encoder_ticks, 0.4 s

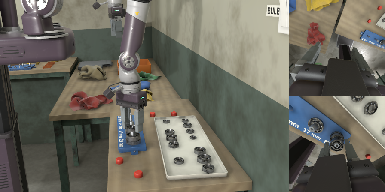R joints 15 45 44 103 1 -12 -51, 302 -254 75, 0 0 -100, 58 -81 0, 46. L joints 11 11 17 121 0 31 -11, 361 249 333, 0 0 -100, 0 -100 0, 94. Torso joints 918. Base. Camera 82 -1241 473, 25 93 -28, 96 -27 -4
2219,2561,2552,3217,2054,1909,1464,46,2176,2170,2245,3424,2044,2397,1924,94,918,0,0,2048

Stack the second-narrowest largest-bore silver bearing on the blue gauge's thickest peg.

2218,2530,2547,3242,2055,1920,1465,46,2176,2171,2245,3423,2044,2397,1924,94,918,0,0,2048
